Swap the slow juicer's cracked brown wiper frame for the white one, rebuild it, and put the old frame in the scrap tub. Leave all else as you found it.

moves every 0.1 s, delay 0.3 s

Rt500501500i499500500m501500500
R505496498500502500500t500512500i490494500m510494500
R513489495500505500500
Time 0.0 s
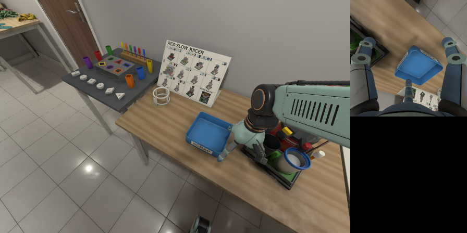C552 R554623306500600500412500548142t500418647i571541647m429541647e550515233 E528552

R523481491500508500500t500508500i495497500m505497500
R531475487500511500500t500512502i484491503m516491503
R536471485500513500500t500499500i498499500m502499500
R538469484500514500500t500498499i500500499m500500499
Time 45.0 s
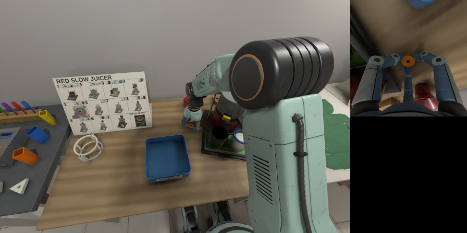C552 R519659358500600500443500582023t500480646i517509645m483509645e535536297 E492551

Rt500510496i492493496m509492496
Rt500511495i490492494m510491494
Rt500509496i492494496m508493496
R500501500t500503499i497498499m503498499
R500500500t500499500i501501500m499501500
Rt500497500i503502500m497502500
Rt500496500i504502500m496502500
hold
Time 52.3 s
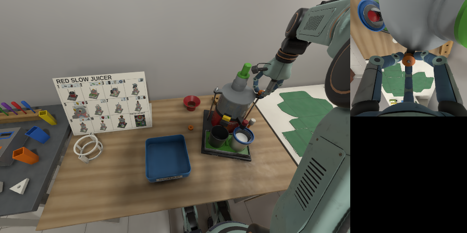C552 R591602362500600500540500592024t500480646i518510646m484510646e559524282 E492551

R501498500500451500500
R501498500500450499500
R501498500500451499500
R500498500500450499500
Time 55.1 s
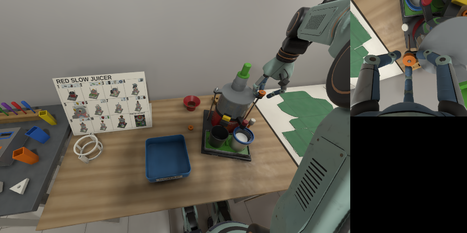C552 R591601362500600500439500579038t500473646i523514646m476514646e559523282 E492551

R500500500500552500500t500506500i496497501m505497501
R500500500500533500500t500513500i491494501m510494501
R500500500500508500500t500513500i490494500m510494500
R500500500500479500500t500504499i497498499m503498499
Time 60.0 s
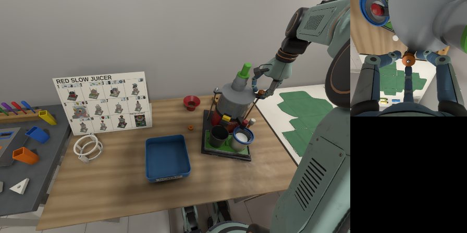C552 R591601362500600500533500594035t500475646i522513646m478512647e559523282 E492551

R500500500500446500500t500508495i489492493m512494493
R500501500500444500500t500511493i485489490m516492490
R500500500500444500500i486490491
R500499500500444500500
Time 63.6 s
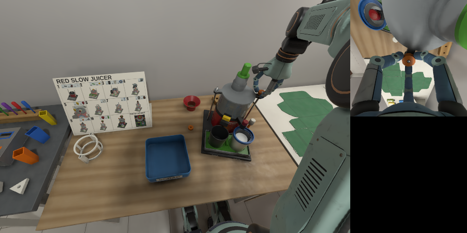C552 R590601362500600500537500593025t500479647i518510647m483510646e559523282 E492551

R500499500500456500500
R501499500500446500500
R501499500500445500500t500509496i490493494m510496495
R500499500500444500500t500510496i488491494m511495495
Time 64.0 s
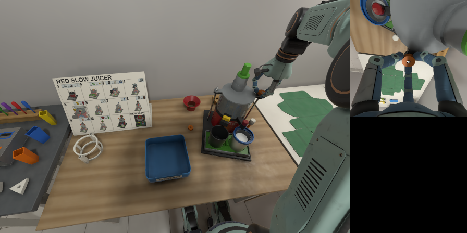C552 R590601362500600500514500599024t500480646i517510646m483509645e559523282 E492551

R500499500500443499500t500511495i486490492m512494494
R500499500500445499500
R500499500500445500500t500511495
R500499500500444500500
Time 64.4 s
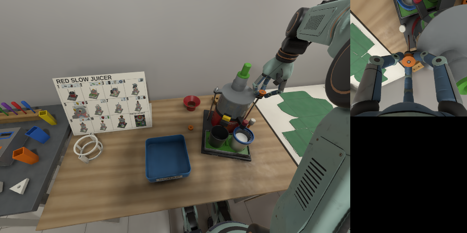C552 R590601362500600500436500577024t500480646i517510646m483509645e559523282 E492551

R500499500500444500500
R500499500500445500500
R500499500500444500500
R500499500500444500500
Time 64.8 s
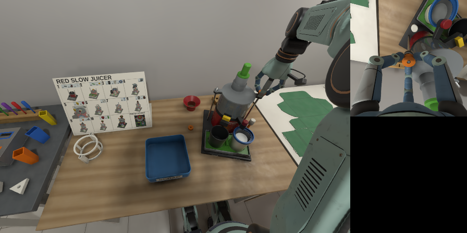C552 R590601362500600500400500505023t500480646i517510646m483509645e559523282 E492551

R500499500500448500500t500508497i490493495m509495496
R500499500500468500500t500503499i497497499m503498499
R500499500501491500500t500499500i501501500m499501500
R500499500501520500500t500497500i503502500m497502500
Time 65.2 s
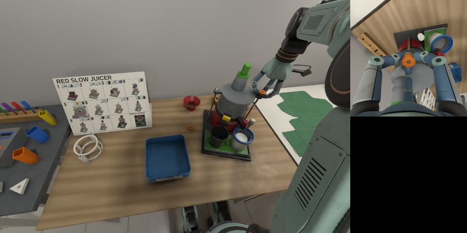C552 R590601362500600500429500429023t500480646i517510646m483509645e559524282 E492551

R500499500500544500500t500496500i504502500m496502500
R500500500499554500500
R500501500500556500500i502501500
R500500500500557500500t500498500i502501500m499501500
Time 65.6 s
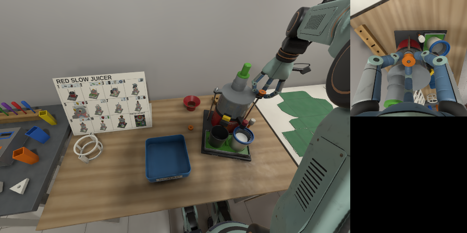C552 R590601362500600501427500431029t500478646i519512646m481511645e559523282 E492551

R500500500500556501500t500498500i502501500m499502501
R500500500500555501500t500498500m499502501
R500500500500556500500
R500500500500555500500m499501500
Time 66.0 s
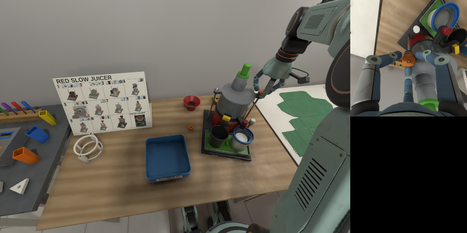C552 R590601362500600500400500508035t500475646i522513646m478512646e559523282 E492551

R500500500500556500500
R500500500500556501500
R500500500500557501500
R500500500500556500500
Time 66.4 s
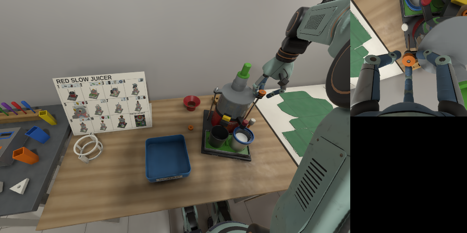C552 R591601362500600500439500579038t500473646i523514646m477514646e559523282 E492551

R500500500500551500500t500505500i495497500m504497500
R500500500500533500500t500511500i490494500m510494500
R500500500500508500500t500511500i490494500
R500500500500479500500t500505500i496497500m505497500
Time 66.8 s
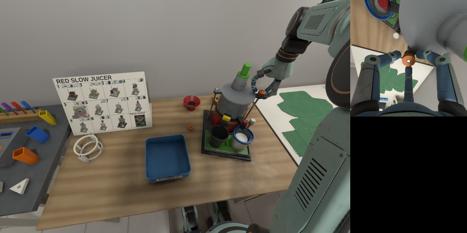C552 R590601362500600500519500598038t500473646i523514646m477514646e559523282 E492551

R500500500500456500500t500503497i495497496m504498496
R500501500500446500500t500508495i489492493m511494493
R500501500500445500500t500511494i485490491m515492491
R500499500500443500500i487490492
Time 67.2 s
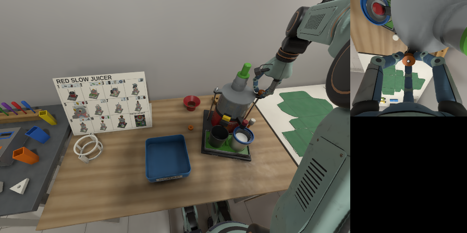C552 R590601362500600500514500599025t500480647i517511648m482510648e559523282 E492551

R500499500500444500500m514494493
R500499500500444499500
R500499500500444499500
R500499500500445500500m514494493
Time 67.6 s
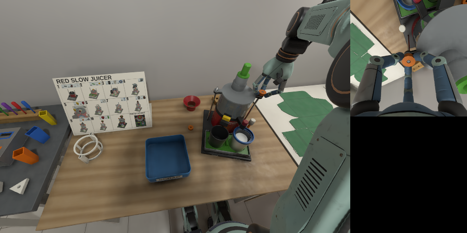C552 R590601362500600500436500577023t500480646i516510646m482509646e559523282 E492551

R501499500500444500500
R501499500500444500500
R500499500500444499500
R500499500501444499500
